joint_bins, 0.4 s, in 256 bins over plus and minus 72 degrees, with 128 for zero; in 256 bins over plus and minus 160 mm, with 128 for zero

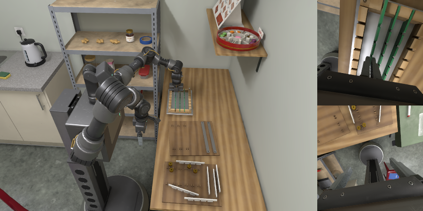R joints 154 2 -115 134 -29 32 -134, 289 -40 332, 0 0 -100, 0 -100 0, 110. L joints 103 72 -127 81 -67 6 12, 429 637 65, 0 2 -100, 100 5 0, 4. Torso joints 739. Base. Camera 482 -855 1268, -10 75 -66, 99 12 -1

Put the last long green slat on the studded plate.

128 128 128 128 128 128 128 255 125 127 128 127 131 128 128 1 128 128 128 128
